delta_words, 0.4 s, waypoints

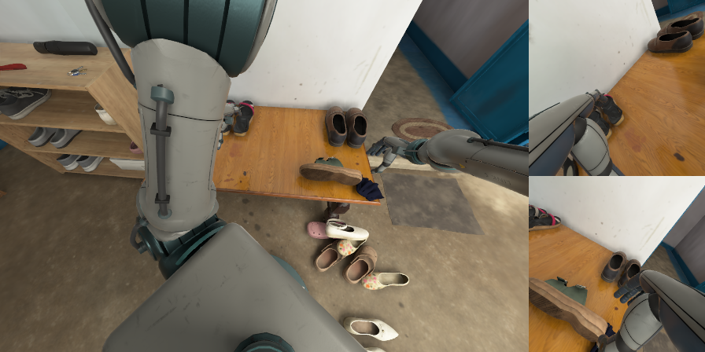R 367 479 364, -21 98 4, 15 -1 99, 63, tips 15 8 122, 21 85 123, 4 85 123, -12 86 119, -28 88 104. L -122 445 463, 0 100 0, -32 0 -95, 93, tips 15 37 105, 21 -130 99, 4 -132 103, -13 -133 100, -32 -124 77. Camera 1104, 0 85 53, 100 0 0

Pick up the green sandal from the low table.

R left 2 down 53 away 16 tipaway 2 ccw 5 tipleft 6 close 6t500503500i500500500m500499500r500500500l500499501 L right 0t500500500i500500500m500500500r500500500l500500500
